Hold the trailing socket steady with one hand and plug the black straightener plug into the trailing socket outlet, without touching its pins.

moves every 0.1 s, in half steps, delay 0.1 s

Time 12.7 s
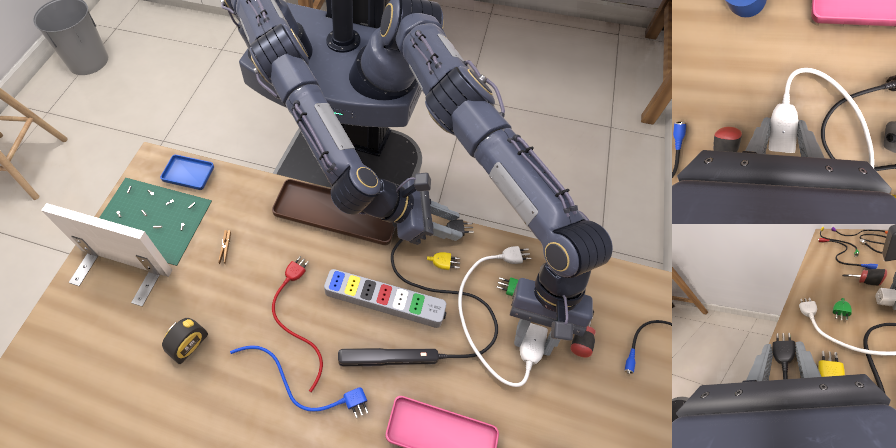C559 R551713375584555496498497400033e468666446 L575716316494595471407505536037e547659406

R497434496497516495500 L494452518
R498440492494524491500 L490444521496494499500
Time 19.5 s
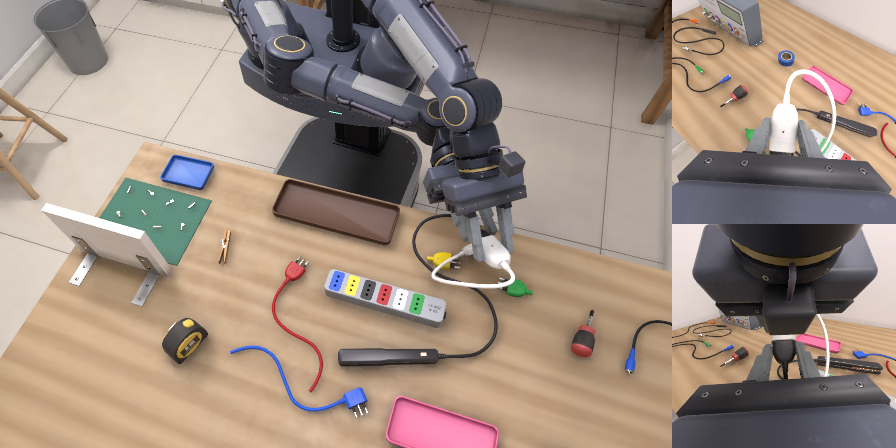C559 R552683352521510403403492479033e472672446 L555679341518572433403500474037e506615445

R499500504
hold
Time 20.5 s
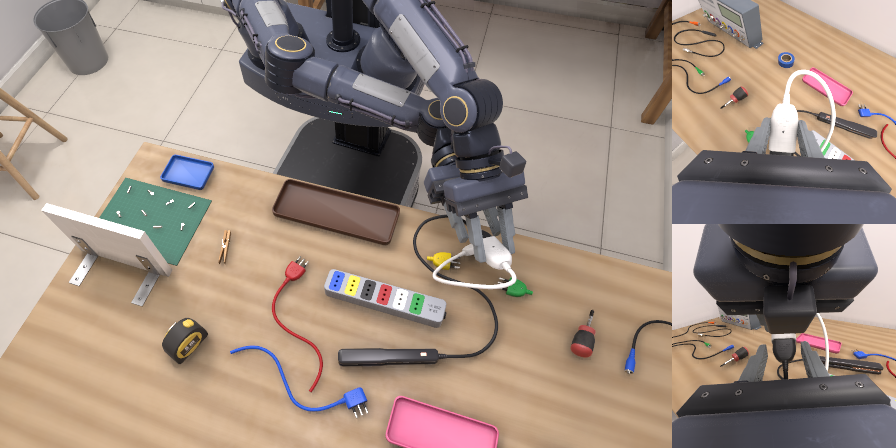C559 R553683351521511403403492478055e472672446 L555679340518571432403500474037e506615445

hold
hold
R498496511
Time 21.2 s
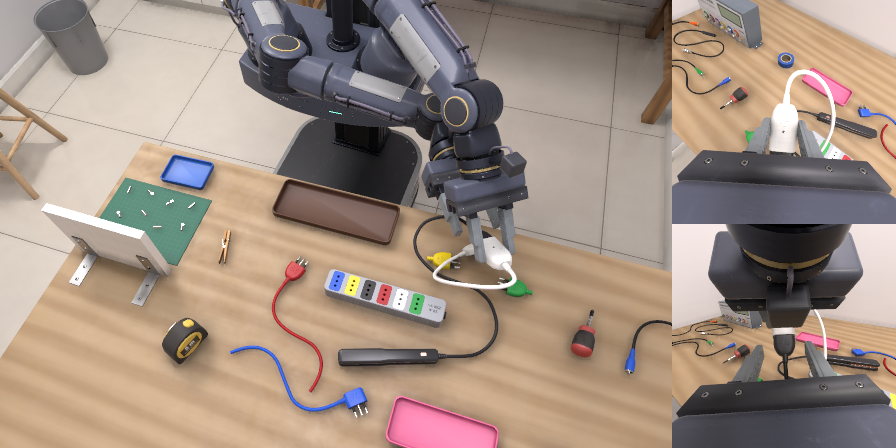C559 R552683356521511403403492478058e468671445 L556679340518571432403500475037e507615445

R462490543507484503500 L529514463508518498500
R449492537509476504500 L543520450510524498500e562526436
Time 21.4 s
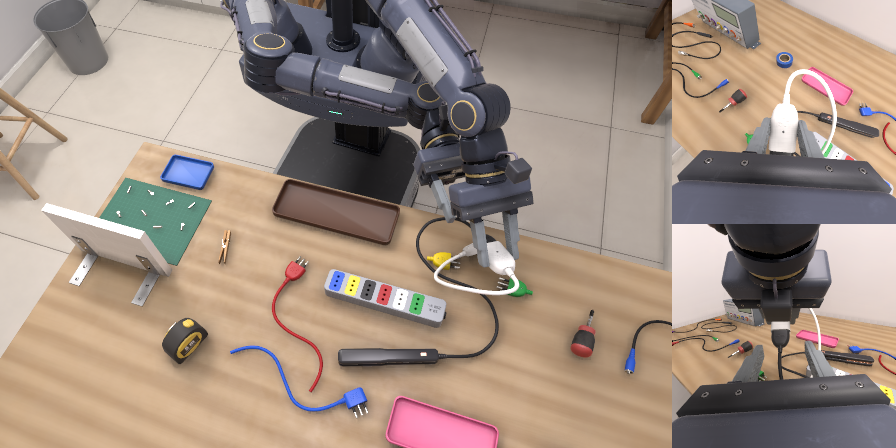C559 R549682362525512404404492474058e460668444 L557680337515572432402501479037e510615442

R437490542511470506500 L551524440510530498500e574542423
R430488547512466508500 L554532437514534497500
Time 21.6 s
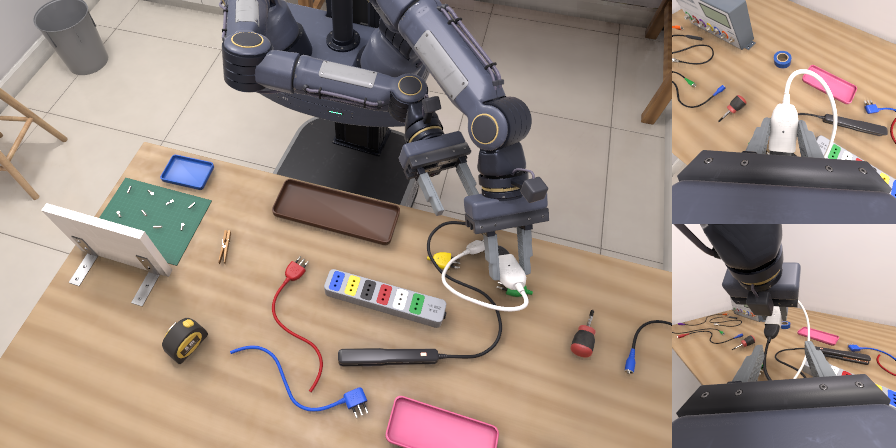C559 R544681366532516407406492466058e450665443 L562683332510575434401502487037e517618435

R431488549514464507500 L555540439516534497500
R432490547513466505500 L550550448518530496500
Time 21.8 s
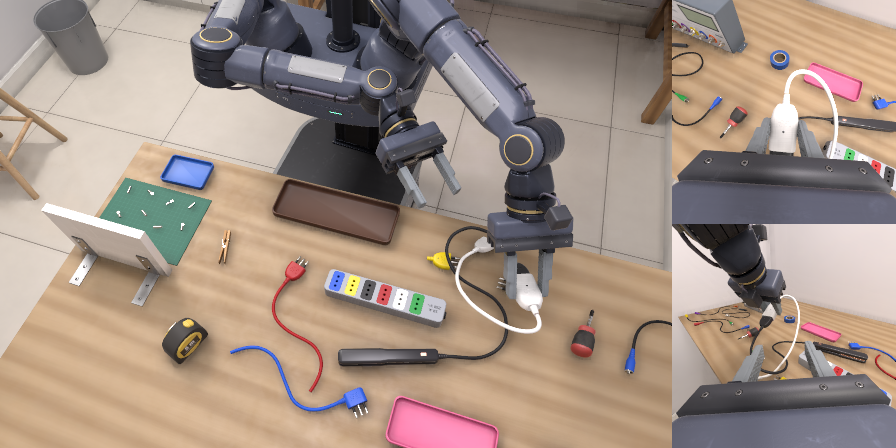C559 R536680371543521412411491455058e436662444 L568686325503578438400504500037e525624426

R439490541511470506500 L541558463520522496500
R452492535509476504500 L528562480522516495500
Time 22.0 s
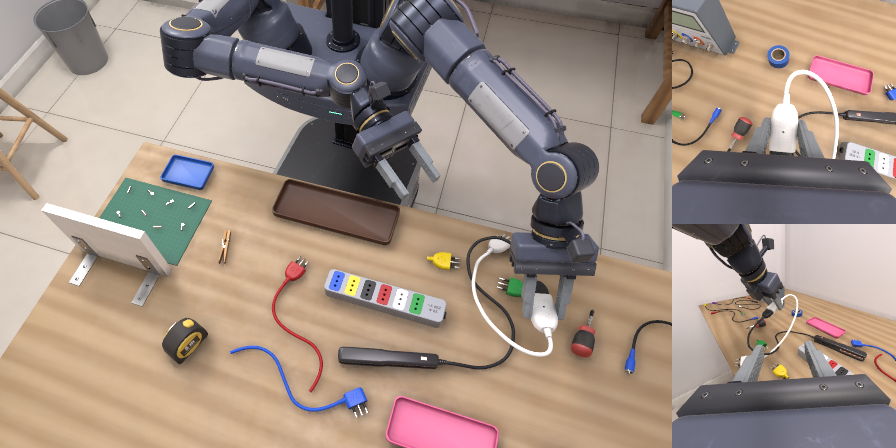C559 R529679376553526419418492443058e423658447 L574692318497582444401505512037e534633418

R466492524507484503500 L519564494522510495500
R482494514502490502500e478490513 L509560504520504496500
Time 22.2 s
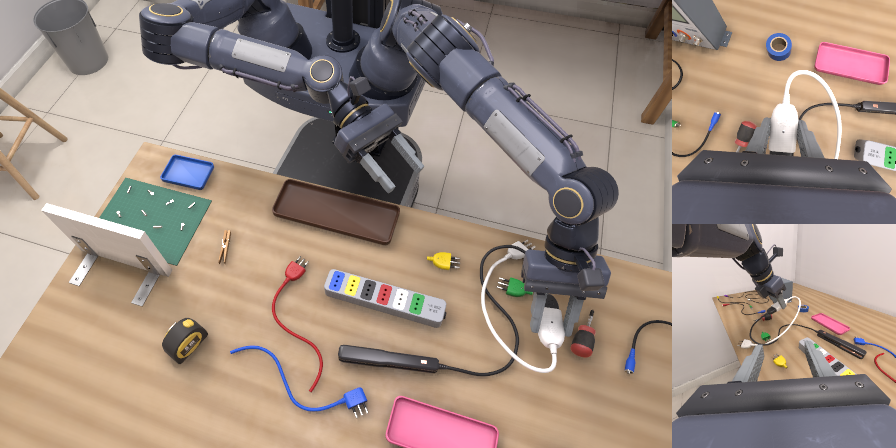C559 R523679379560530426424492436058e416653451 L577699316496587451402505518037e540642412

Re491500504 L504558509518502496500
L504554511518500496500
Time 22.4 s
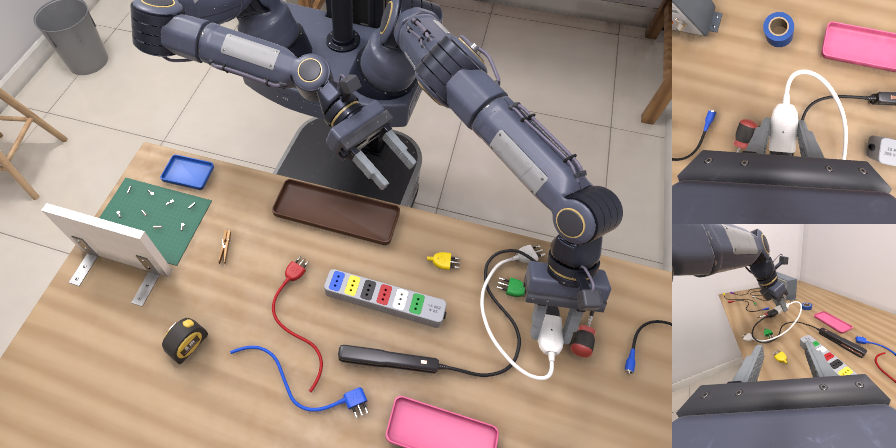C559 R521678381562531428426492433058e413651453 L579706316496591458402505521037e543648409

L504548509516500497500
L504536507512500498500
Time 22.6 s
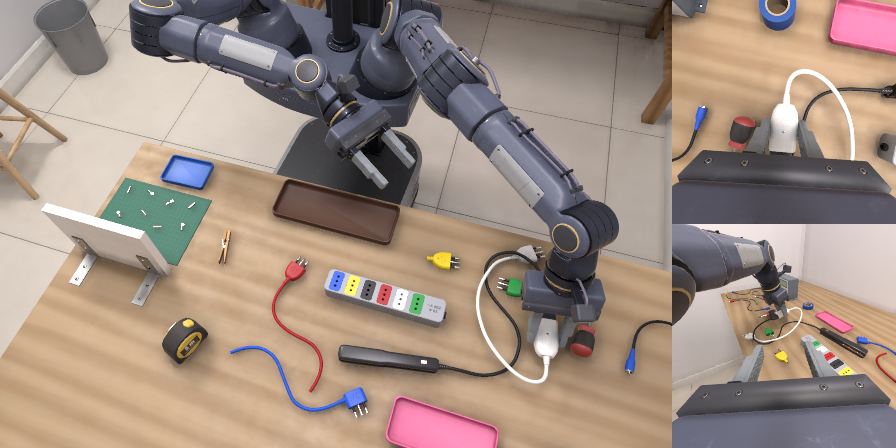C559 R521678381563531429427493432058e413651453 L579712317497593464402505521037e544653407

L502522508508500498500
L499510506504500499511
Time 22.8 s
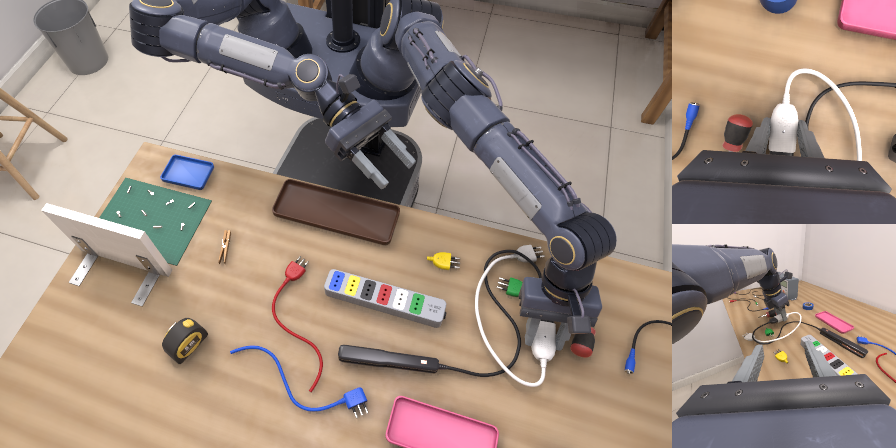C559 R521678381563531429427493432058e413651453 L580717317498595469402505521037e546658406

hold
L498498502
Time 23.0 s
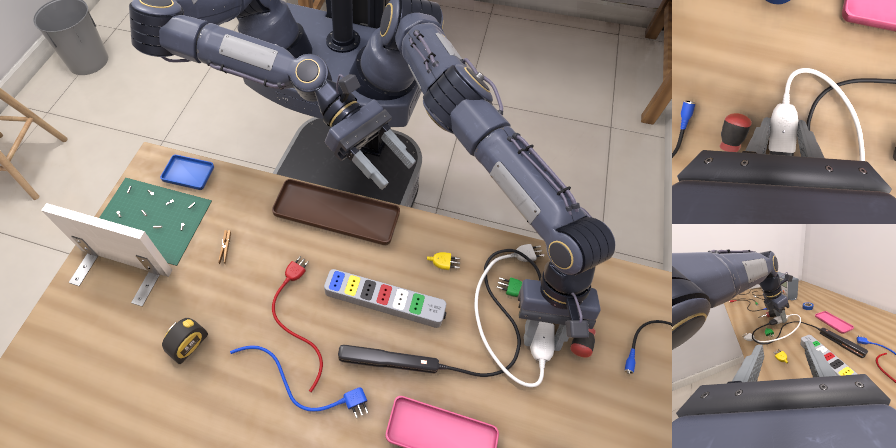C559 R521678381563531429427493432058e413651453 L580718317498596471402505522037e546659406

hold
hold
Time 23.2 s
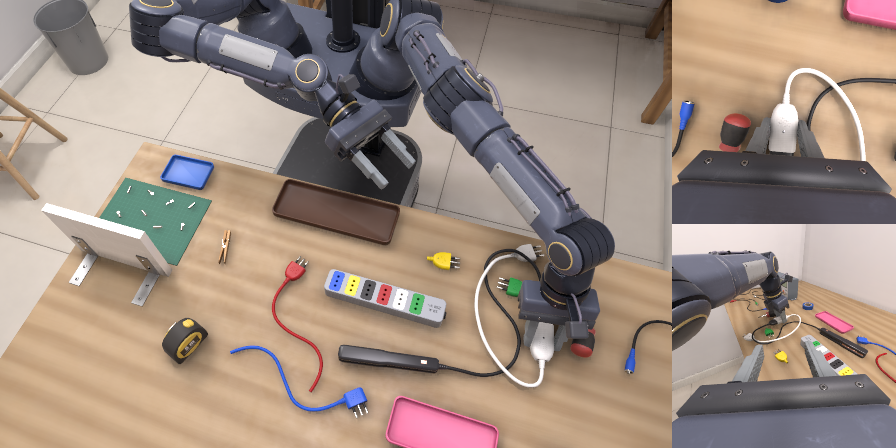C559 R521678381563531429427493432058e413651453 L580719317499596471402505522037e547659406

hold
L499492504
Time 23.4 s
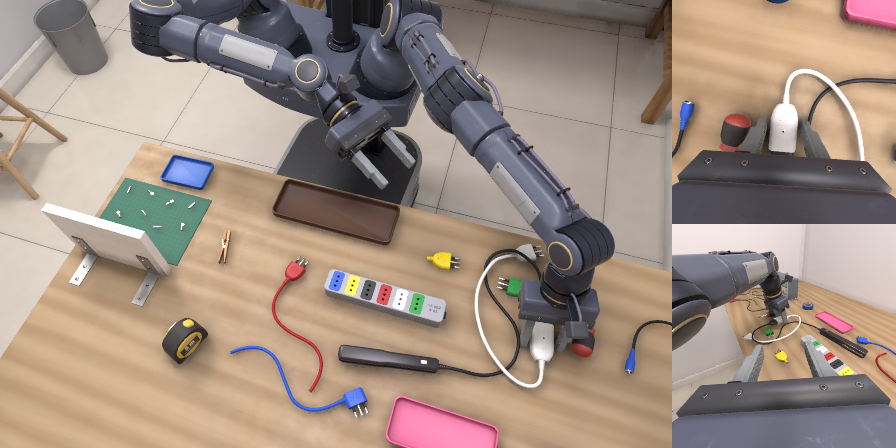C559 R521678381563531429427493432058e413651453 L580718317499596471402505522048e547659406

L497486507
L497472513
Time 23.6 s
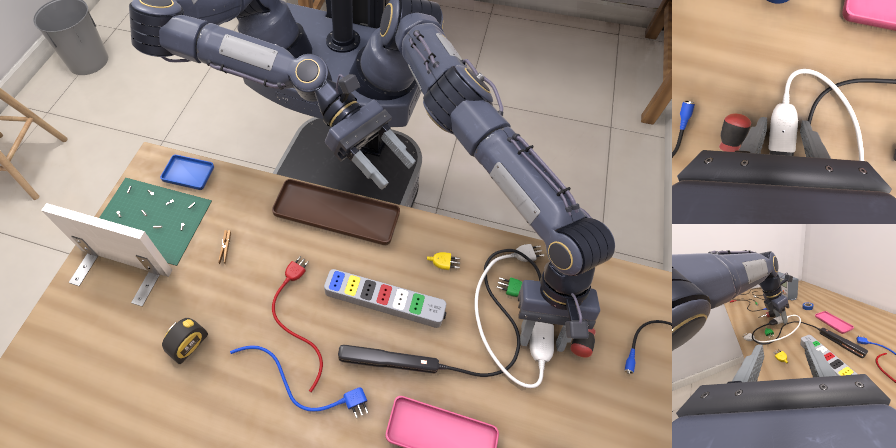C559 R521678381563531429427493432058e413651453 L580718317498596471402505522048e546659406

L498454519
L497438525
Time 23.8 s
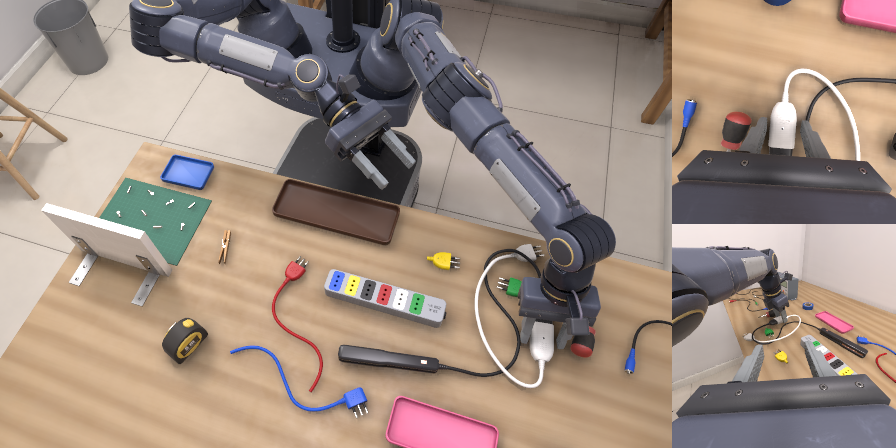C559 R521678380563531429427493432058e413651453 L579716318498596471402505521048e545657406

L496426531
L494424532
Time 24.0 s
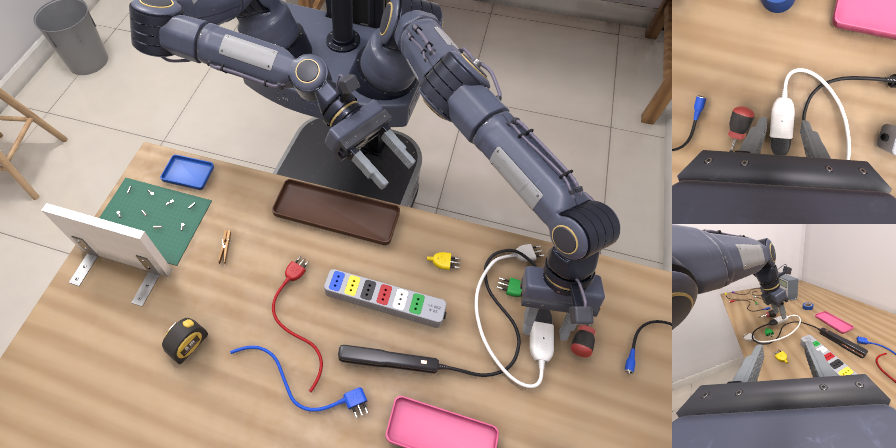C559 R521678381563531429427493432058e413651453 L579710321498595470402505522048e544652408

L496434528e489468515
L496448521e492480510
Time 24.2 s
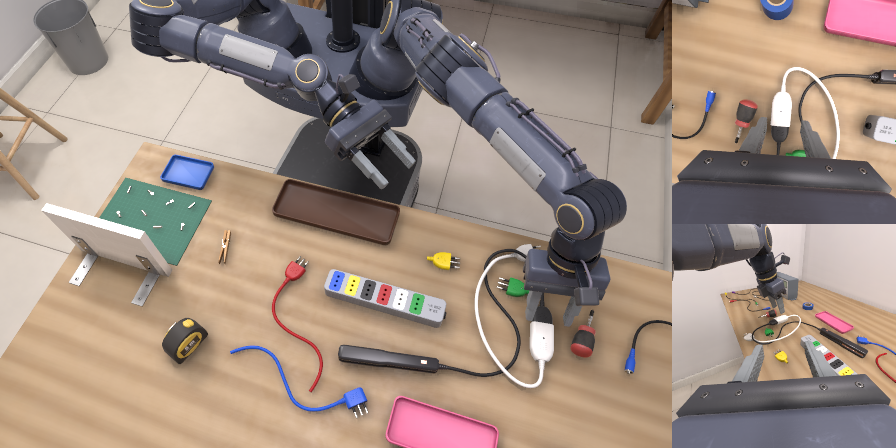C559 R521678381563531429427493432058e413651453 L579701324498595470402505522048e542646411

R498498502 L497468513
L498480509
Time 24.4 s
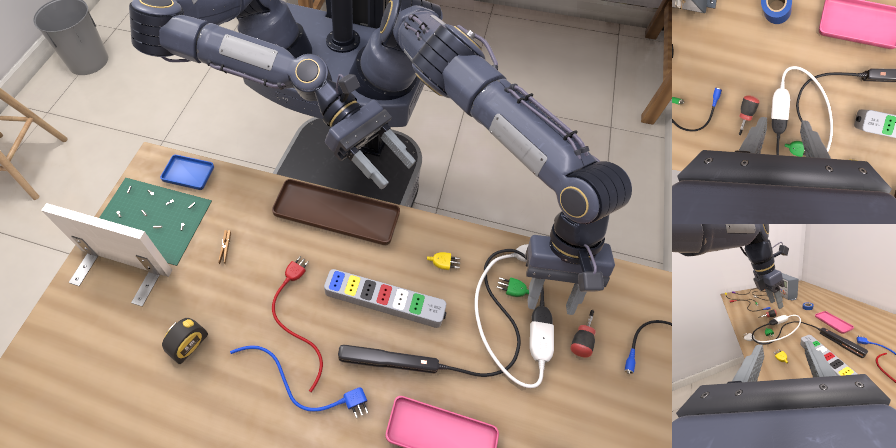C559 R521678381563531429427493432058e413651453 L579696326498595470402505522048e541643412

hold
L499496504
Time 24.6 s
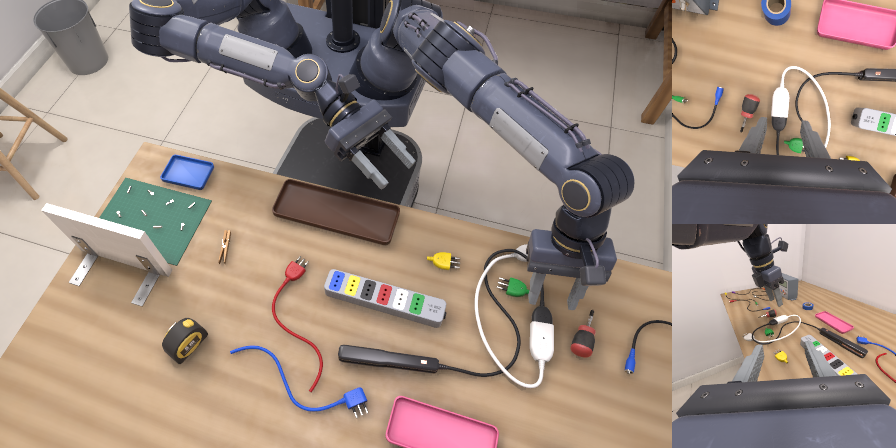C559 R521678381563531429427493432058e413651453 L578694327498595470402505522048e541642413

hold
hold
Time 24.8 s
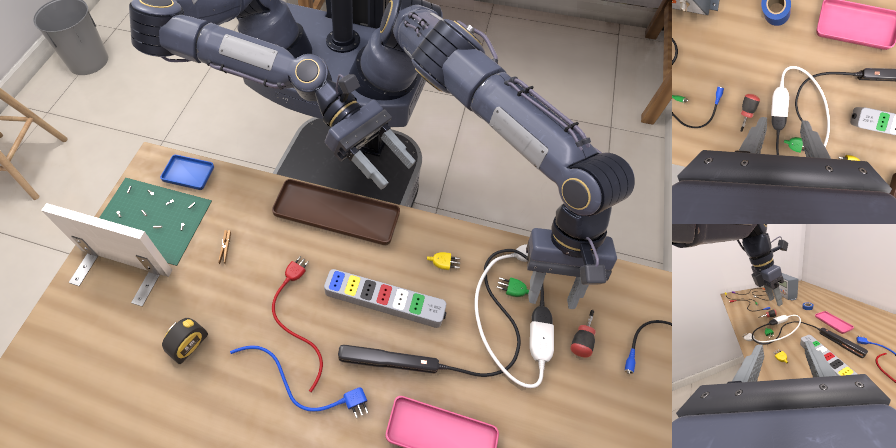C559 R521678381563531429427493432058e413651453 L578693327498596470402505522048e541642413

hold
hold
